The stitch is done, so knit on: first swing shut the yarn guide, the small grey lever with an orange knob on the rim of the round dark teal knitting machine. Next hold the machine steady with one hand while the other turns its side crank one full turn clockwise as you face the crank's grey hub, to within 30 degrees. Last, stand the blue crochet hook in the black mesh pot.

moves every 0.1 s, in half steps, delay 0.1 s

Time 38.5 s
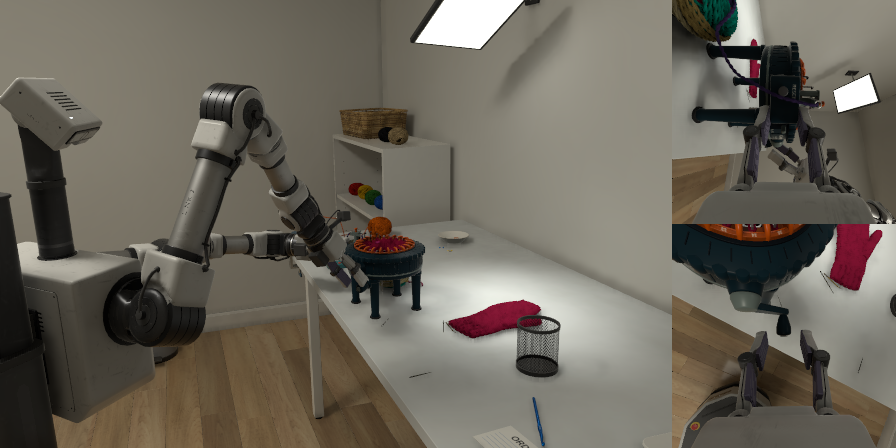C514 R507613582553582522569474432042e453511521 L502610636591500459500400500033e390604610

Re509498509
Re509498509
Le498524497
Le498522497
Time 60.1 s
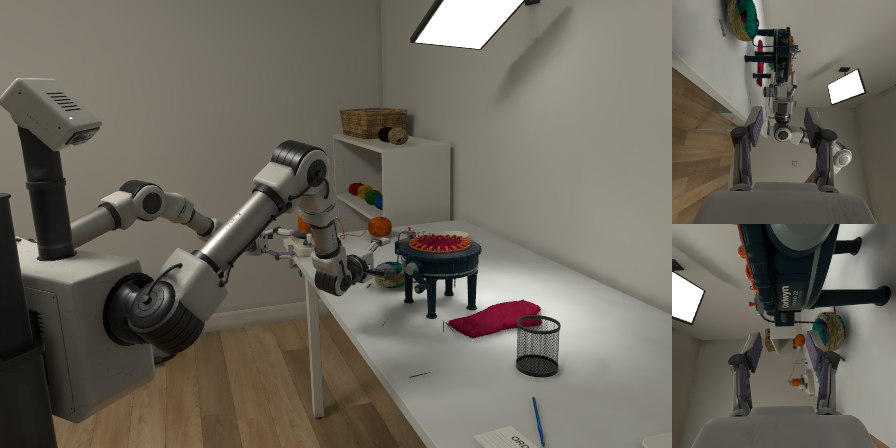C514 R527610618561500579500600500058e480540541 L464610653591500459499400500054e374568621

hold
R497498500
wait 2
R494498499
hold
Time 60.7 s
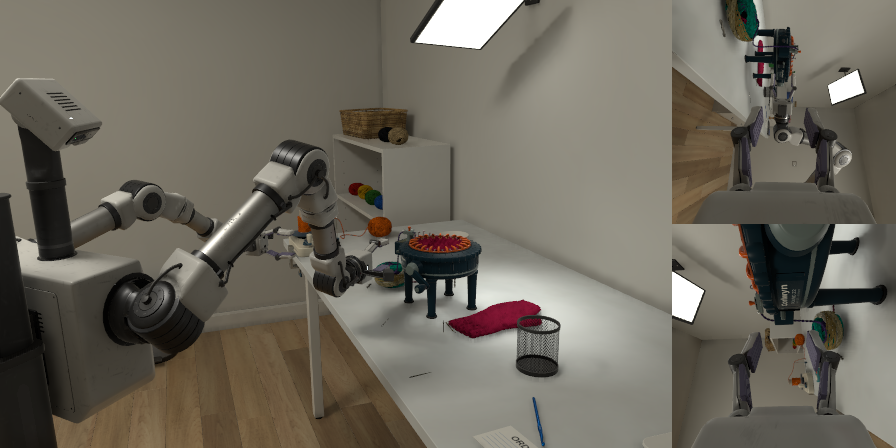C514 R527610618561500579500600500058e480540541 L464610653591500459499400500054e374568621

hold
hold
R499496498 L496496498
R499490498e499496506 L496490498e500502503
R497480500e499486506 L496482498e500492503
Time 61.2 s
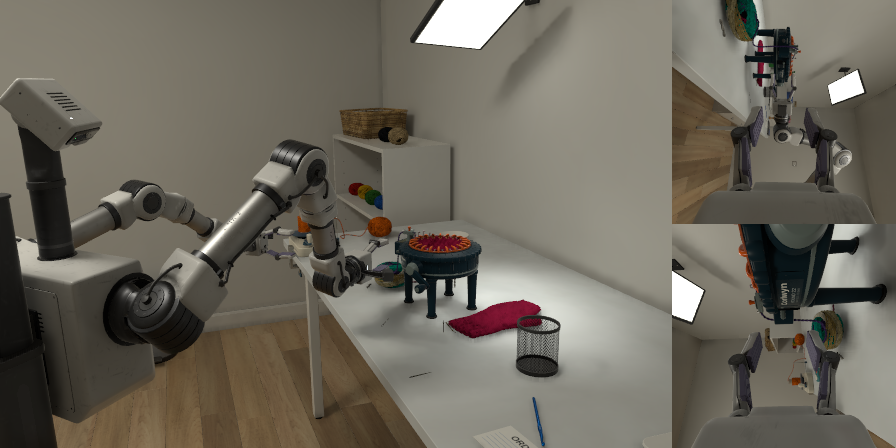C514 R527610618561500579500600500058e480539541 L464610653591500459499400500054e374567621

R497470500e497476507 L497472500e501484504
R497462500e499470506 L497464500e501476504
R499454498e498460504 L497454500e500466503
R497446500e497454502 L496446498e500458503
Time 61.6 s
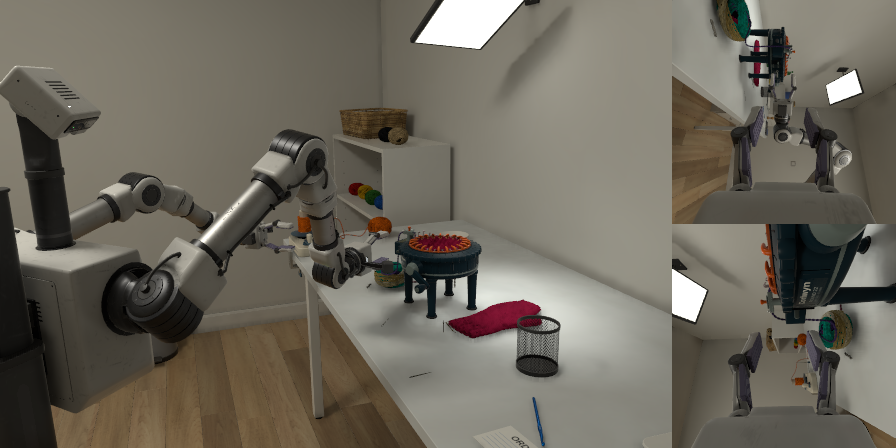C514 R527604618561500579500600500058e480535541 L464604653591500459499400500054e374563621

R496442498e496450501 L496442498e498456501
R496442498e496452501 L496442498e500458503
R499450498e500458503 L496450498e500464503
R499454498e499460506 L497454500e501466504
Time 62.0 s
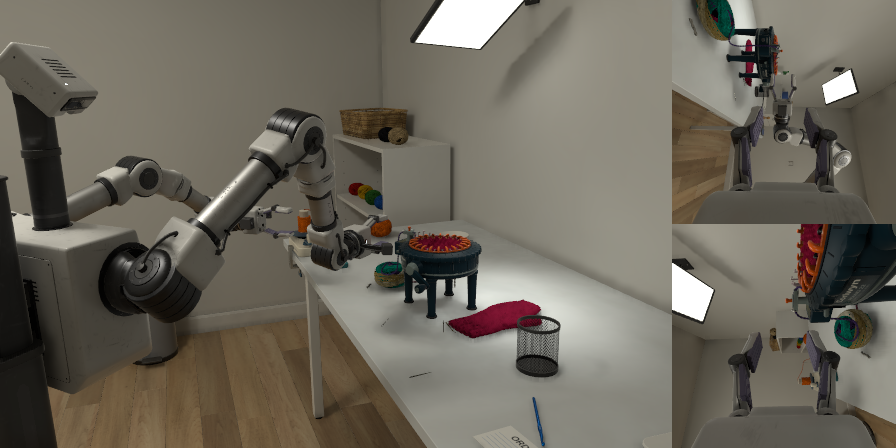C514 R527592617561500579500600500058e480522540 L464592653591500459499400500054e374550621

R497454500e499458506 L497454500e501466504
R497454500e497460507 L497456500e501466504
R497452500e499460506 L498454497e500464503
R497454500e500460507 L498454497e501466504
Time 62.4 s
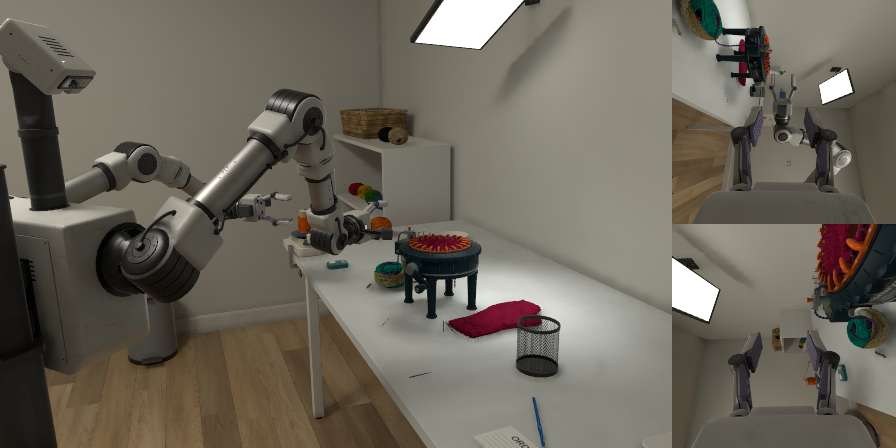C514 R527583618561500579500600500058e480513540 L464583653591500459499400500054e374541621

R497452500e499458506 L498452497e501462504
R497450500e499458506 L496450498e501464504
R496452498e499460506 L496452498e501466504
R498452497e499460506 L497452500e501466504
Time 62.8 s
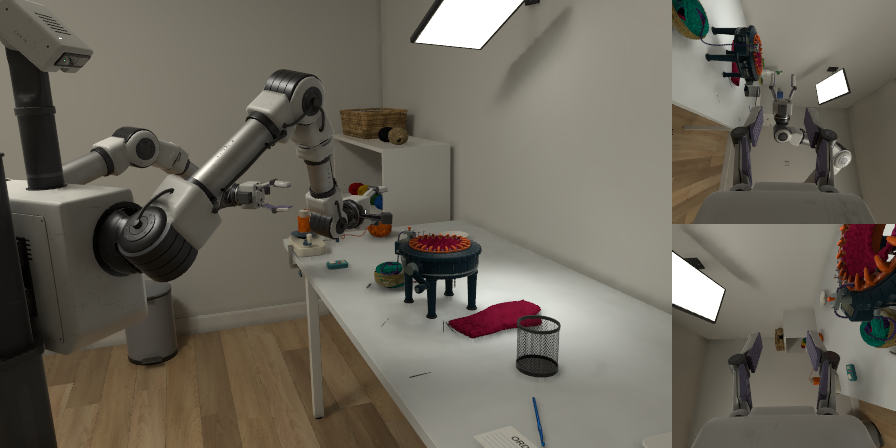C514 R527573618561500579500600500058e480504540 L464574653591500459499400500054e374532621

R499452498e499458506 L497452500e501464504
R497450500e499458506 L496452498e501464504
R497452500e499458506 L496452498e500464503
R496452498e499460506 L496454498e501466504
